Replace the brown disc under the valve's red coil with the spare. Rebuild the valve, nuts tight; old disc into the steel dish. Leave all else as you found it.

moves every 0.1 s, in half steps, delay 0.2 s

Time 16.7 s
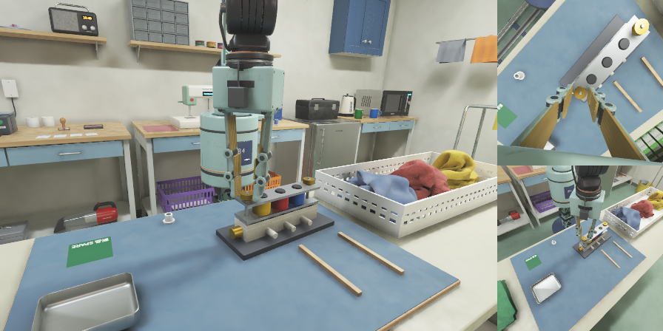C517 R503555383501600500590499455037e494384463

R500500500501578502500
R500502500500580500500
R500500500500580500500
R500500500500580500500
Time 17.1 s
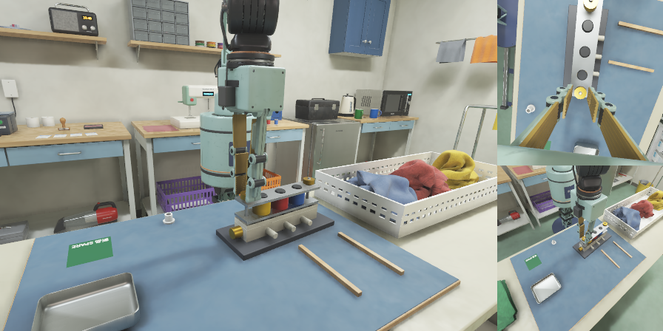C517 R503555383500600501547500412037e495384463

R500500500500578500500
R500498500500578500500
R500500500500580500500
R500502500500580500500
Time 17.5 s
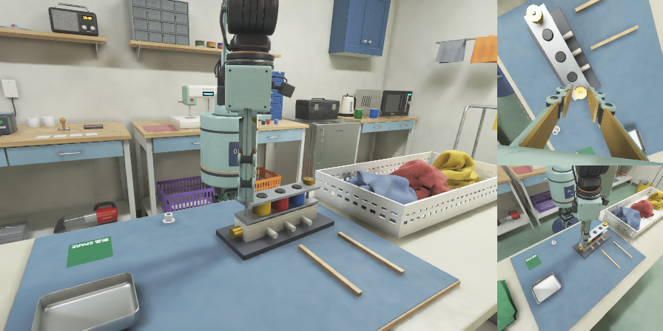C517 R503555383500600500480500402037e495384463

R500500500500580500500
R500500500500576500487
R500500500500550500500
R500500500500522500500
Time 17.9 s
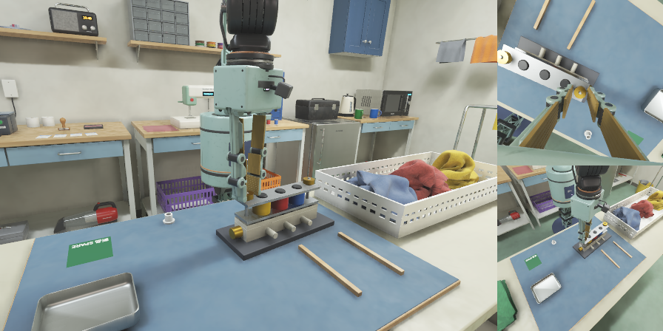C517 R503555383500600500432500426037e495384463

R500500500500510500500
R500500500500502500500
R500500500500472500500
R500500500500440500500
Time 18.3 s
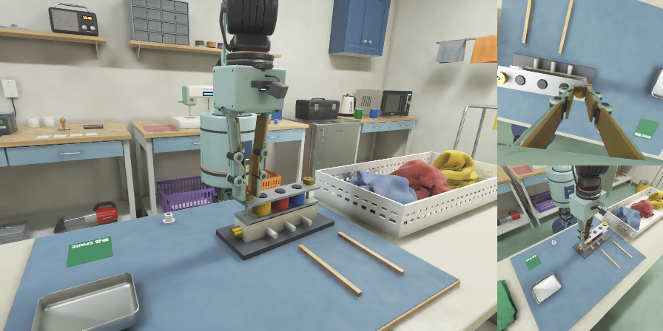C517 R503555383501600500420500440027e495384463

R500500500500424500500
R500500500500422500500
R500500500500422500500
R501500502500422500500
